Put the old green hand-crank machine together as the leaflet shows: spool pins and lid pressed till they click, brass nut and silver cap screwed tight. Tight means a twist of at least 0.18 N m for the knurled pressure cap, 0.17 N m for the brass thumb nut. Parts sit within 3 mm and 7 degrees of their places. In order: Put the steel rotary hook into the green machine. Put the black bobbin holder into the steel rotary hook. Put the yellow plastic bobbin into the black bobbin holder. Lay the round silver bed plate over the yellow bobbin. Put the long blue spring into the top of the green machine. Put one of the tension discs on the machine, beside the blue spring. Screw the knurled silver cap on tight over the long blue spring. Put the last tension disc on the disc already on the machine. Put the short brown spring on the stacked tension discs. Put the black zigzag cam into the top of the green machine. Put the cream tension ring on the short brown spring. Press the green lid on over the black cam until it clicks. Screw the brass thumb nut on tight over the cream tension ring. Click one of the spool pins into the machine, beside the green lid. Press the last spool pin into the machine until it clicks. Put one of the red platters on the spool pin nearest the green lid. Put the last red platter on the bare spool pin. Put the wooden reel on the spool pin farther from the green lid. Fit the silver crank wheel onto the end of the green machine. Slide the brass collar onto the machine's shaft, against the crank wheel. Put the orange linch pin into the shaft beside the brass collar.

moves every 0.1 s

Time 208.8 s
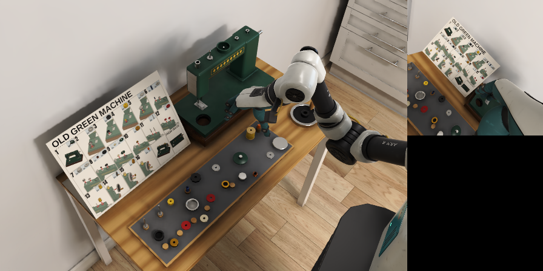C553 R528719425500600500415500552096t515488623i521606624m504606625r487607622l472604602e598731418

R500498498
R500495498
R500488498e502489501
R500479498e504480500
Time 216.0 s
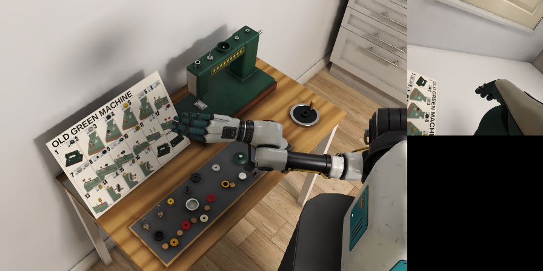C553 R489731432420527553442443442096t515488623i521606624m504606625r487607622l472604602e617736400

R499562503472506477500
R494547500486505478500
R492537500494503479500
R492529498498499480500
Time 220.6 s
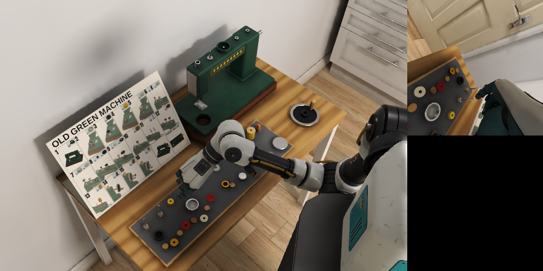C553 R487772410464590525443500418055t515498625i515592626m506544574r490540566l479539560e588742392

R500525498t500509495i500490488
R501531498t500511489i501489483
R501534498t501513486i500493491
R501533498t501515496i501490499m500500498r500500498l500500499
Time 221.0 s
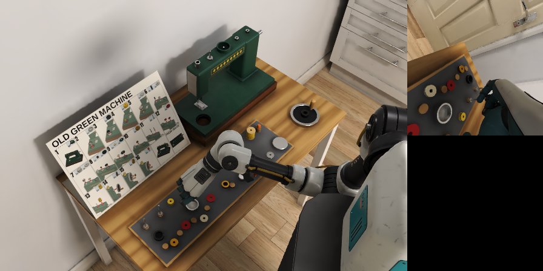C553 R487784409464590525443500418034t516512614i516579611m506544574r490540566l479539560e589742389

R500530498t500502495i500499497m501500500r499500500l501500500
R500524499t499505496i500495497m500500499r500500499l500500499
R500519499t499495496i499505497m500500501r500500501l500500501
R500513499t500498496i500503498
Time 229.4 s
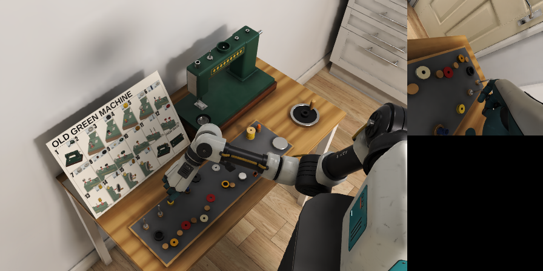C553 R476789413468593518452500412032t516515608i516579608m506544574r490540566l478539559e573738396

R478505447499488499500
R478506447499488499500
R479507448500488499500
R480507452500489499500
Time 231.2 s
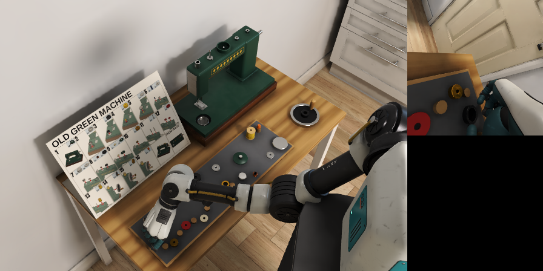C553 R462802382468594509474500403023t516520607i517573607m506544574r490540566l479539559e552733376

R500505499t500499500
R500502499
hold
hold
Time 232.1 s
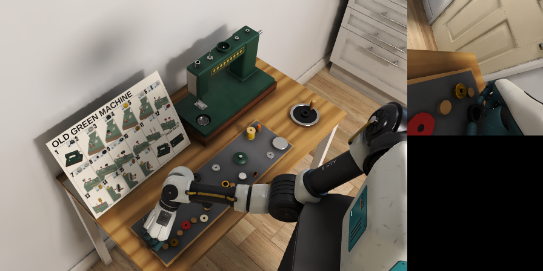C553 R462804382467594509474500403019t517523606i517570608m506544575r490540567l479539560e552733376

R501500500t500503500i501495500
Ri500495500
Rt500499500i500499500
Rt500501499i500497499m500500498r500500498l500500498
Rt500503498m500500497r500500497
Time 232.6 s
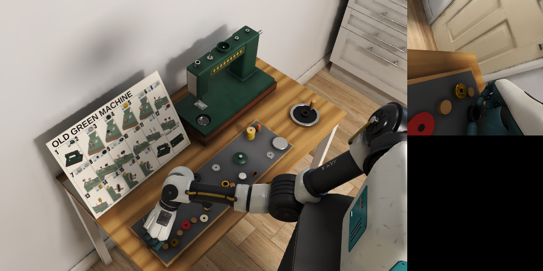C553 R462804382467594509474500403017t517523607i517568608m506544574r490540566l479539560e552733377

R501499500t501505499i501495499m500500497r500500497l501500497
R501495499m500500497r500500497
R501490499m500500497r500500497l501501498
R500482499t500504499m500500497r500500497l500500498
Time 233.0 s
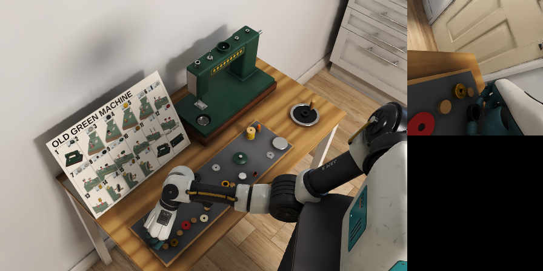C553 R463803382467594509474500403016t518525607i518567608m506544570r490540562l479540556e552733376

R500475499t499503499m500500497r500500497l500500498
R500471499t499501499i500497499m500500497l500500498
R501470499r500501499l500501499
R501470501t500501499m500501500r500502500
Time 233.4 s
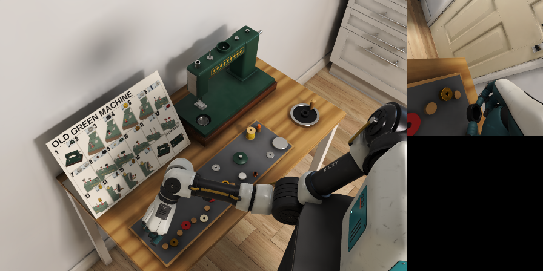C553 R462792383467594509474500403016t517525606i517567608m506544566r490540559l479540554e554735375

R503473503500501500500m500500501l500500501
R507478514500504500500
R512484526500508500500
R517491539500512500500
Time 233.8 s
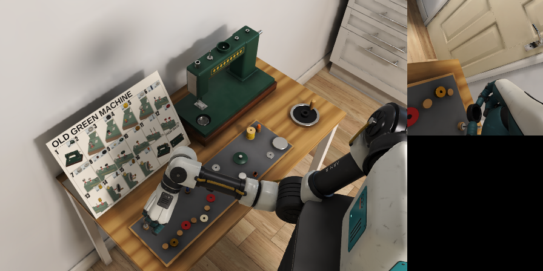C553 R465784388468594511469500405016t517525606i517567608m506544567r490542560l478540555e558736378

R521496547500514500500
R523499551500515500500
R524500553500515500500
R523500553500515500500
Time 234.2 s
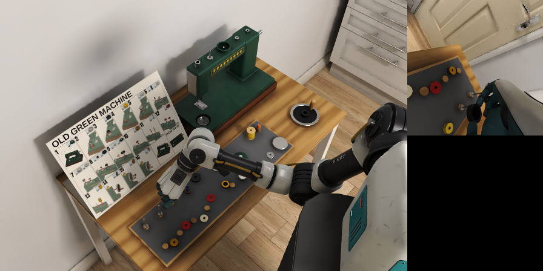C553 R474783409471594517451500413016t517525606i517567608m506544567r490542560l478540555e569739391

R523499553500515500500
R523499552500515500500
R523499552500515500500
R523500553500516500500
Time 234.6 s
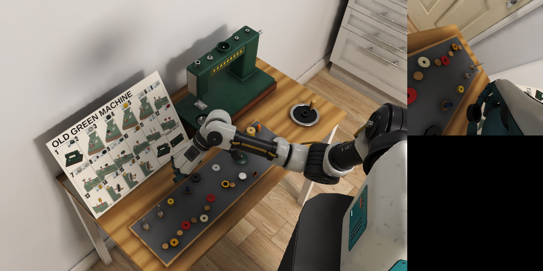C553 R482784428474594522435500424016t517525606i517567608m506544567r490542560l478540555e581736406

R523499553501516500500
R523500552501515500500
R523499553501515500500
R523499553500515500500
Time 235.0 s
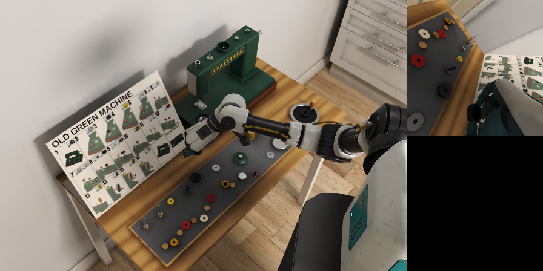C553 R493784453480594527419500442016t517525606i517567608m506544567r490542560l478540555e591730418

R522499553500515500500
R517500553501515500500
R510502552501516500500
R500505549501515500500
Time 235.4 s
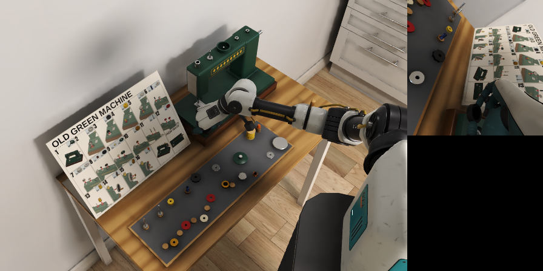C553 R501785475487594531408500460016t517525606i517567608m506544567r490542560l478540555e593724427

R492507543500513500500
R490507530501509500500i501496498
R492505517501505500500t500502499i501495498l501500499
R496502506501502500500t500503499m500500499r500500499
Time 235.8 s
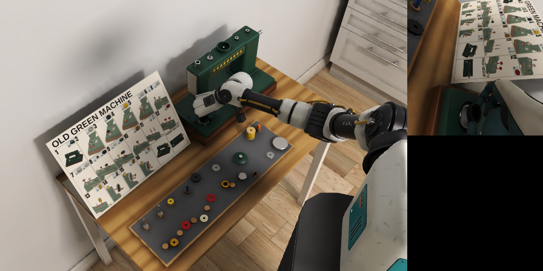C553 R498788489491594532404500473015t517525606i517567608m506544567r490542560l479540554e581722428

Rt500501500i501497499
R500498498
Ri500497499m500500501r500500501l500500501
hold
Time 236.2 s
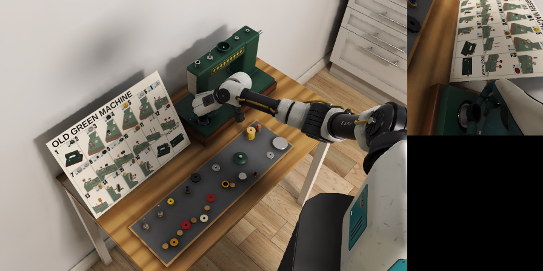C553 R498788489491594533403500474016t517525607i518567608m506544567r490542559l479540554e580722428

hold
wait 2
R501497499
hold
hold
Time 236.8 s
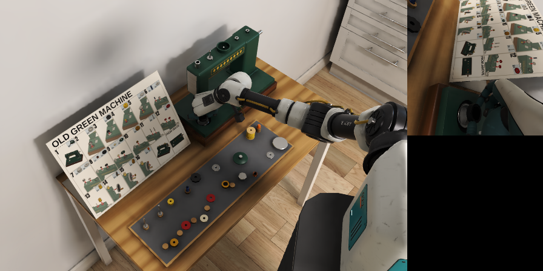C553 R498788489491594533403500474016t517525607i517567608m506544567r490542560l479540555e580722428

R500498498
hold
R500499499
R501500500
R501502500
R502504499
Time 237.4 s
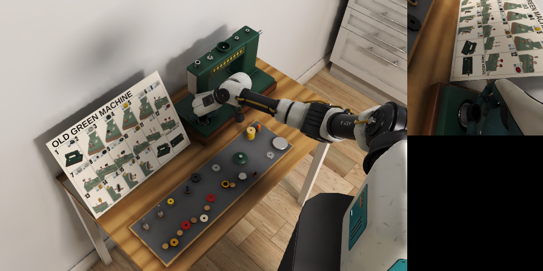C553 R498789490491594533403500474016t517525607i517567608m506544567r490542560l479540555e579721428

R502505499
R501503499
R500501499
hold
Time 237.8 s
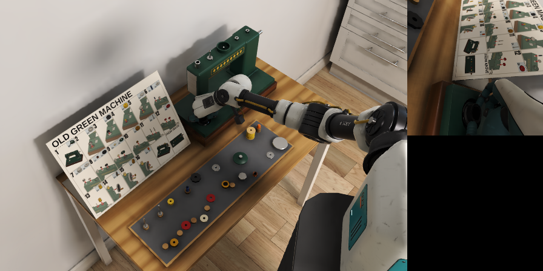C553 R498791490491594533403500474016t517525607i517567608m506544567r490542560l479540555e578722427

hold
R501497499
hold
hold
hold
R501498499
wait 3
R501497499i500498499
Rt500499500i500499500
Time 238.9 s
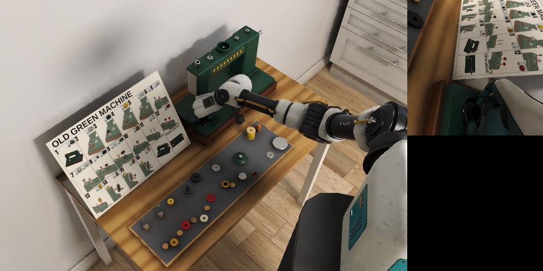C553 R498791490491594533403500474016t517525607i517567608m506544567r490542560l479540555e578722427

Rt500498500i500502500
R501497498t499495501i499504500
R501493496500499500500t499494501i499507500m500500502r500499501l500500501
R503489493500498500500t499496500i499505500m500500504r500500502l500500502
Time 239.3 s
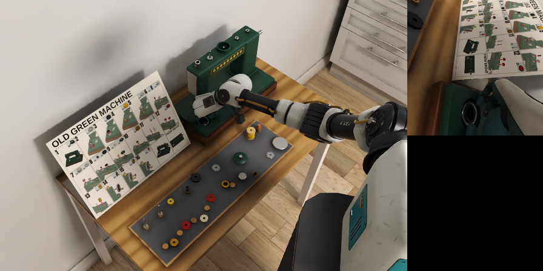C553 R498791490491594533403500474021t517521608i517571608m506544568r490542560l479540555e579722427

R507482484500494500500t500499499m500500505r500500502
R511477473500489500500m500500504r500500502l500500502
R510476461500484500500t500501499r500500502
R505481453500482500500l500500502
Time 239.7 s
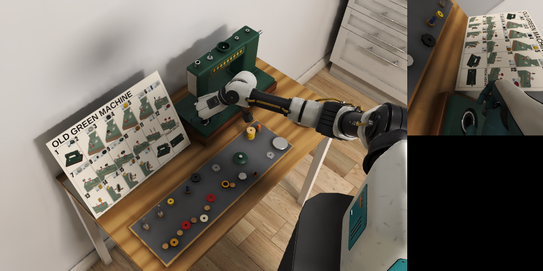C553 R501783480487594532408500461025t517519607i516574608m506544573r490541563l478540557e592721429

R495490449499481500500m500500501r499500502
R485499449499481500500
R477505447499480500500r500499501
R474507448500480500500r500499501l501499501
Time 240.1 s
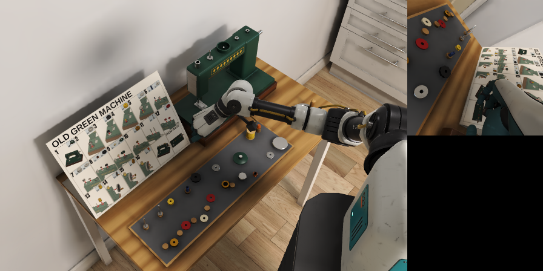C553 R496782460479594527422500438024t516520606i516574608m506544574r490541565l478540559e592725425

R473508448500480500500
R474508448500480500500
R474507448500481500500
R475507449500481500500
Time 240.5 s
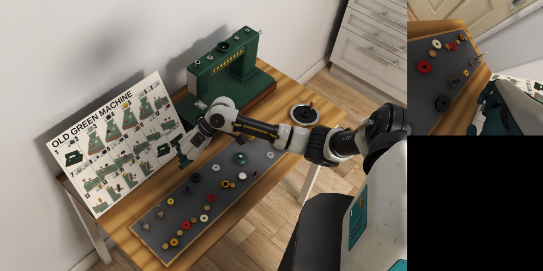C553 R485786439472594520442500419024t516520606i516574608m506544574r490540566l479539560e580732413

R474507449500481500500
R475508449499481500500
R477509453499482500500
R481512461500485500500
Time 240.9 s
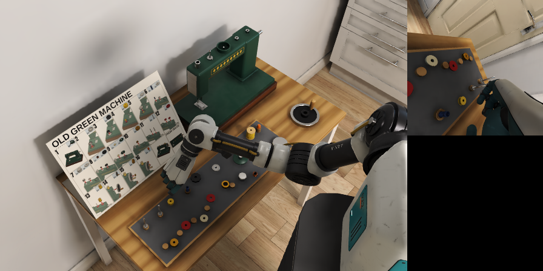C553 R476789421468594513462500407024t516520606i516574608m506544574r490540566l479539560e565734401

R487515474500491500500
R494518485500495500500
R499516494
R500510498
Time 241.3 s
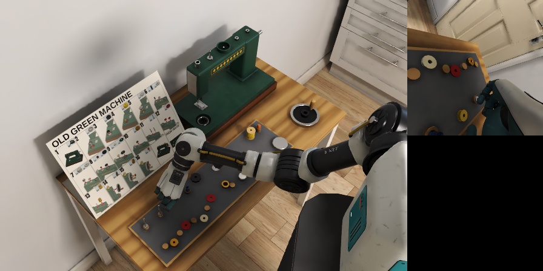C553 R471797411467594509474500403024t516520606i516574608m506544574r490540566l479539560e558733396

R500504500
hold
hold
R501498499
hold
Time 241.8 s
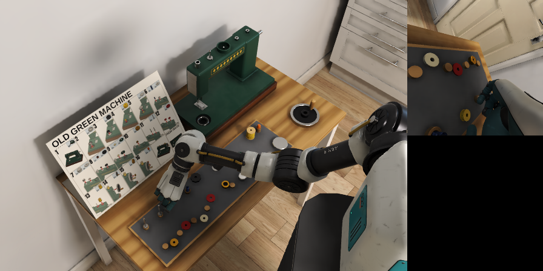C553 R470798412467594509474500403024t516520606i516574608m506544574r490540566l479539560e557732396

R501500499t501504500i501495500
R501503500
R501506500t500503500
R501509500t500499500
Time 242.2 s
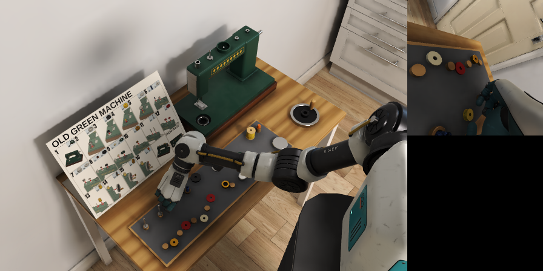C553 R471800412467594509474500403018t517523606i517570608m506544574r490540566l479539560e557732396

R501510500t500504499i501494498m500500499r500500499l500500499
R501508500t500502500i500499500m500500501r500500501l501500500
R501504499t500505499i500494498m500500499r500500499l500500499
Rt500500501i499502501m500500501r500500501l500500501
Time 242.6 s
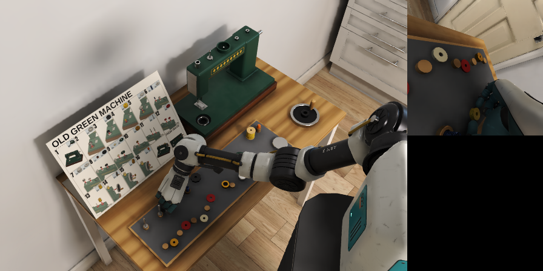C553 R471804412467594509474500403013t517527606i518565607m506544574r490540565l479539559e555731396

Rt500499500
hold
Rt500499500i500502500
hold
hold
R501499500
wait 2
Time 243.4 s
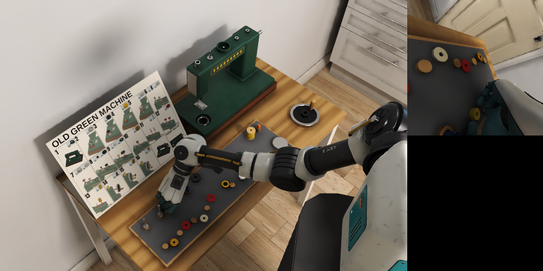C553 R471804412467594509474500403016t517525606i517569607m506544575r490540566l479539560e555731396

hold
Rt501505500i501495500
R501500500
Ri500495500
Ri500496501
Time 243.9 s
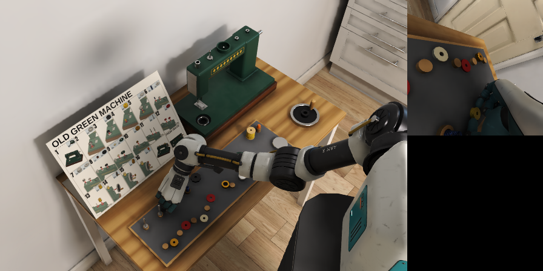C553 R471804412467594509474500403009t518530606i518564607m506544575r490540566l479539560e555731397

Rt500501500i500496501
Rt500502500i501496501
Rt500499499i500499499m500500499r500500499l500500499
Rt500502498i500498498m500500497r500500497l500500498
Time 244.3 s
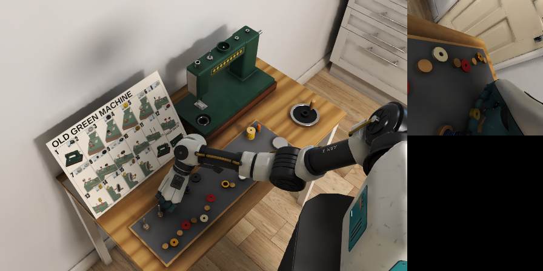C553 R471804412467594509474500403008t518529606i518562607m506544574r490540566l478539560e555731397

Ri500497498l501500497
R500499499t500504499m500500497r500500497
R500496499i500496500m500500497r500500497l501501497
R501491499m500500497r500500497
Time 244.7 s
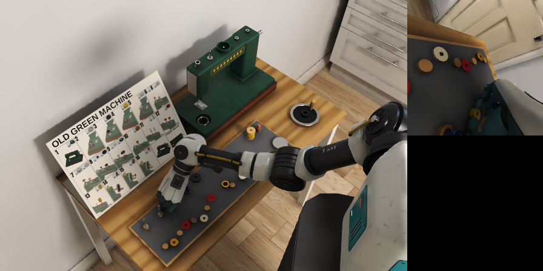C553 R471804412467594509474500403007t518531606i518562608m506544570r490540562l479540556e555731397

R502484501m500500497r500500497l500500498
R504480505500502500500t500501500i500497499m500500497r500501497l500500498
R509480515500507500500r500501499l500501499
R514482525500511500500
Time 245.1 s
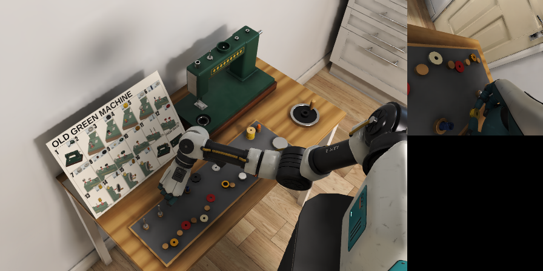C553 R473797417468594511468500405007t518531606i518562608m506544567r490541559l479540554e560733398

R520485536500515500500m500500501
R523487543500517500500
R525488547500519500500
R525488547500519501500
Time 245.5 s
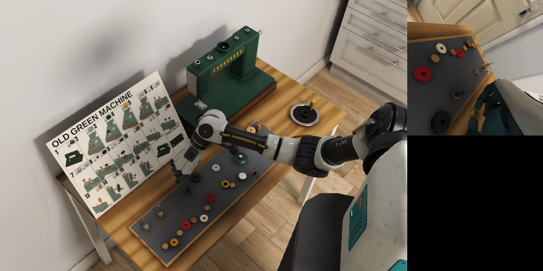C553 R481792432471594517449500414007t518531607i518562608m506544568r490541560l479541554e573733408

R525489546500519501500
R524489546500519500500
R524489547501519500500
R524489547501519500500
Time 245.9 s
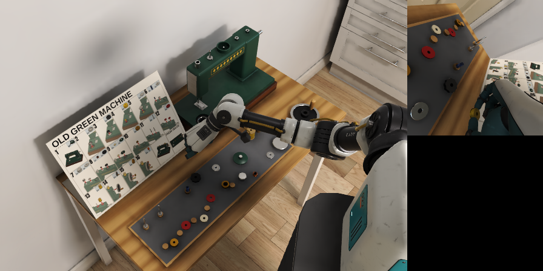C553 R493788454477594525426500433007t518531607i518562608m506544568r490541560l479541554e586730419

R524489546500519500500
R522489547500519500500
R516492547501519500500
R509496547501519500500
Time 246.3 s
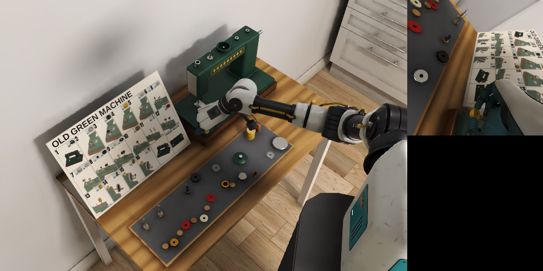C553 R501785474484594530411500455007t518531607i518562608m506544568r490541560l479541554e593723427

R499501543500517500500
R492505539500515500500
R490506527501511500500i501497498
R493504515501506500500i501496498m500500499r500501500
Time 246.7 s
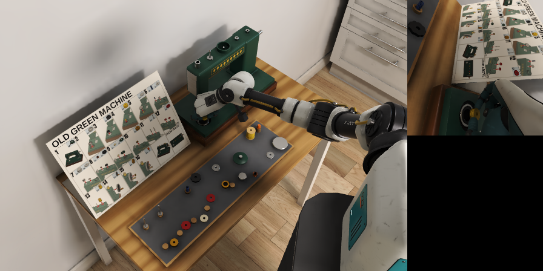C553 R499787488490594532404499473007t518531607i518562608m506544568r490541560l479541554e584722428

R497501505501503500500t501504499i501494498m500500498r500501499l500500499
R499499501t500502499i500496498
Rt500503499
Ri501496498
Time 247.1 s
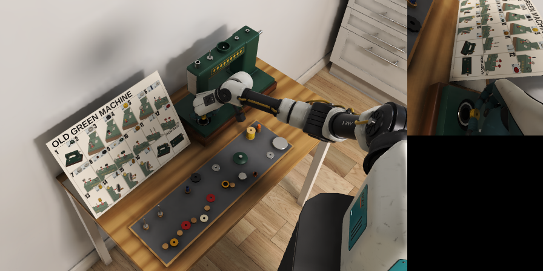C553 R499788490491594533403500474007t518531607i518562608m506544566r490542559l478541553e581722428

hold
R501499498
R501501498501500502500
R500503497502499503500
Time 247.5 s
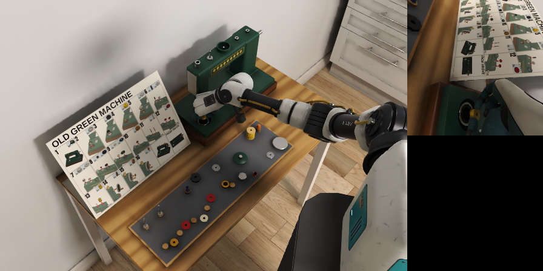C553 R499789489489593534403499474007t518531607i518562608m506544566r490542559l478541553e581722428

R500505497502499503500
R500505498502500502500t500502499m500500501l500500501
R500504498r500500501
Rm500500502
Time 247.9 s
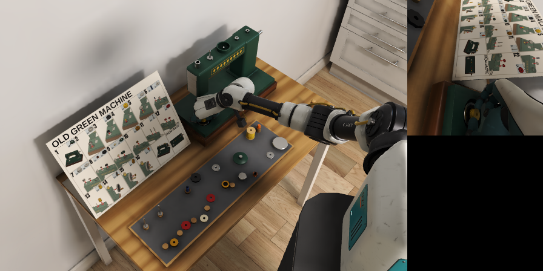C553 R498791489487593536404497474007t518531607i518562608m506544567r490542559l478541554e582723427

R500499499
R500498499
hold
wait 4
R500497498
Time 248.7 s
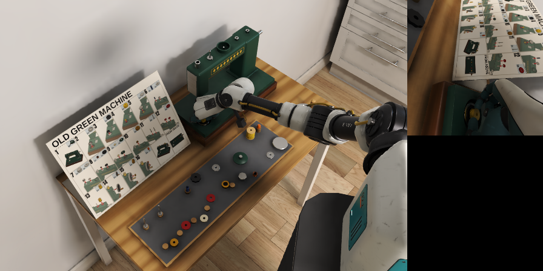C553 R498791489487592536404497474007t518531607i518562608m506544568r490542560l478541554e581723427

hold
hold
hold
Rt500501499i500498499
R501497499t500501500i500499500
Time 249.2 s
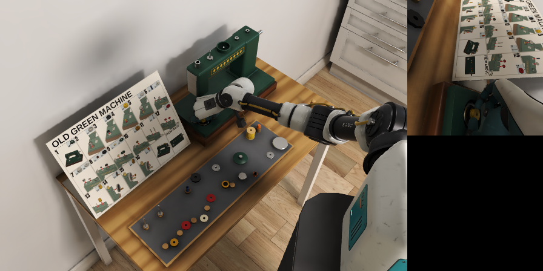C553 R498791489487592536404497474007t518531607i518562608m506544568r490542560l478541554e582723426

Rt500498500i500502500
R501496499t500495502i500504500
R500493499t499494501i499506500m500500502r500499502l500500501
R500489498t499496499m500500504r500498503l500500502
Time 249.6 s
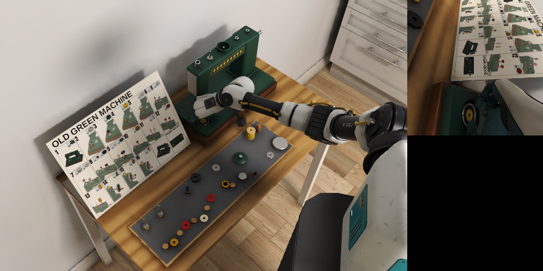C553 R498790489487592536404497474014t517526608i518566608m506544568r490541560l478541554e582723427

R502483497t500499498m500500505r500498503
R503479496i500500499r500499503l500500502
R505479495m500500502
R506484494m500500501r500501503l501499503
